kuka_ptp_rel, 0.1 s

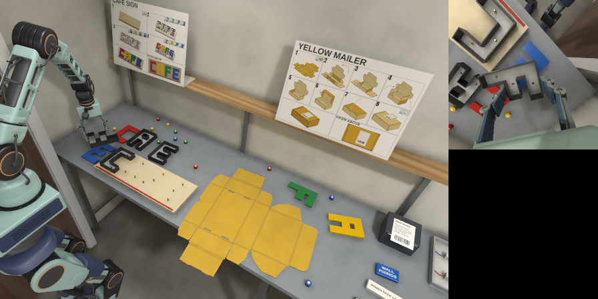R joints -13 42 17 104 -18 37 -18, 469 217 870, -1 0 -100, -86 51 1, 81. Torso joints 394. Base. Camera -151 -836 1760, 66 36 -66, 52 -85 5

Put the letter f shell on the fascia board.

PTP_REL {A1 0.90, A2 -1.07, A3 -1.64, A4 1.45, A5 2.02, A6 -0.71, A7 3.72}
GRIP(69.6)
